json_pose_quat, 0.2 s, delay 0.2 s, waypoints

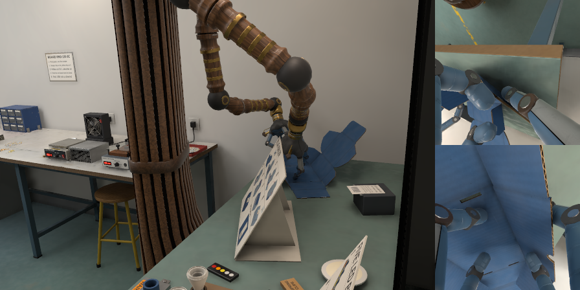R 439 115 38, -13 30 -94, -47 82 33, 90, tips 0 -54 179, 56 0 178, 0 55 179, -56 0 179. L 451 411 38, 19 -59 -78, -13 78 -62, 15, tips 0 0 179, 34 0 132, 0 -35 132, -99 0 179. Base. Camera 308 -1533 629, -11 96 -27, 99 10 -5
{"right": {"position": [0.439, 0.115, 0.038], "rotation": [0.023, 0.252, -0.953, -0.165], "gripper": 0.090, "thumb": [0.000, -0.054, 0.179], "index": [0.056, 0.000, 0.178], "middle": [0.000, 0.055, 0.179], "ring": [-0.056, 0.000, 0.179]}, "left": {"position": [0.451, 0.411, 0.038], "rotation": [0.069, -0.091, 0.940, -0.322], "gripper": 0.015, "thumb": [0.000, 0.000, 0.179], "index": [0.034, 0.000, 0.132], "middle": [0.000, -0.035, 0.132], "ring": [-0.099, 0.000, 0.179]}, "base": [0.000, 0.000, 0.000]}

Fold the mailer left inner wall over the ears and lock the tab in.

{"right": {"position": [0.438, 0.116, 0.031], "rotation": [0.024, 0.257, -0.950, -0.177], "gripper": 0.103, "thumb": [0.000, -0.067, 0.181]}, "left": {"position": [0.449, 0.381, 0.085], "rotation": [0.068, -0.090, 0.939, -0.325], "thumb": [0.000, 0.000, 0.178], "index": [0.033, 0.000, 0.133], "middle": [0.000, -0.035, 0.134]}, "base": [0.000, 0.000, 0.001]}
